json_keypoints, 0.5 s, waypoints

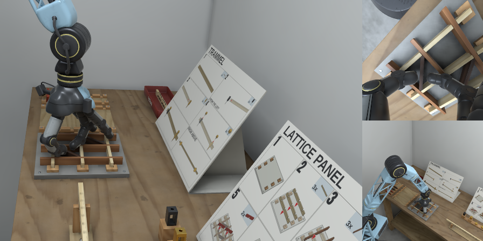R 466 -346 22, 0 0 -100, 88 47 0, 16, tips 0 -21 158, 30 127 155, 0 18 160, -30 125 156. Camera 115 -1386 569, 51 78 -38, 86 -50 11
{"arm": {"points": [466.4, -345.5, 141.8, 450.0, -354.5, 21.9, 482.0, -337.4, 21.7], "thumb": [0.0, -21.4, 157.6], "index": [30.3, 126.6, 155.1], "middle": [0.0, 18.2, 159.9], "ring": [-30.3, 125.0, 156.4]}}

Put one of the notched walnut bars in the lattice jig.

{"arm": {"points": [488.7, -294.1, 176.6, 470.9, -300.9, 56.7, 504.7, -286.9, 56.5], "thumb": [0.0, -21.5, 157.4], "index": [30.3, 125.3, 156.4], "middle": [0.0, 18.4, 159.9], "ring": [-30.3, 124.9, 156.5]}}
